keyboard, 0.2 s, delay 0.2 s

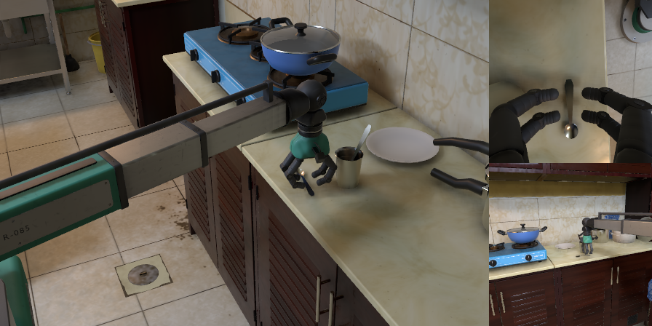R 131 850 1265, 0 100 0, -97 0 -25, 30, tips 18 -23 130, 18 23 131, -18 23 130, -18 -23 131. Camera 871, -2 53 85, 100 4 0

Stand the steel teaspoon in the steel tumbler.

> f15
